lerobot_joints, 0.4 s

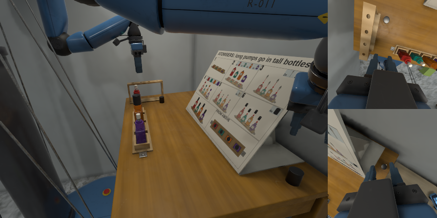R joints 22 34 48 26 -71 -68, 665 -353 138, 36 30 -89, 64 -77 0, 41. L joints 4 -11 123 0 -112 0, 355 237 191, 0 0 -100, 8 -100 0, 27. Torso joints 783. Base. Camera 342 -562 315, 14 91 -40, 98 -18 -5
{"right_j1.pos": 21.9, "right_j2.pos": 34.3, "right_j3.pos": 48.4, "right_j4.pos": 25.6, "right_j5.pos": -70.7, "right_j6.pos": -68.0, "right_grip.pos": 43, "left_j1.pos": 4.5, "left_j2.pos": -11.1, "left_j3.pos": 123.3, "left_j4.pos": 0.1, "left_j5.pos": -112.0, "left_j6.pos": 0.0, "left_grip.pos": 29, "t1.pos": 782.6, "forward.pos": 0.0, "left.pos": 0.0, "turn_left.pos": 0.0}

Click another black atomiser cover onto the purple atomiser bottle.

{"right_j1.pos": 21.9, "right_j2.pos": 34.4, "right_j3.pos": 48.2, "right_j4.pos": 25.6, "right_j5.pos": -70.6, "right_j6.pos": -68.0, "right_grip.pos": 44, "left_j1.pos": 4.5, "left_j2.pos": -11.1, "left_j3.pos": 123.2, "left_j4.pos": 0.1, "left_j5.pos": -111.9, "left_j6.pos": 0.0, "left_grip.pos": 29, "t1.pos": 742.4, "forward.pos": 0.2, "left.pos": 0.1, "turn_left.pos": 0.0}
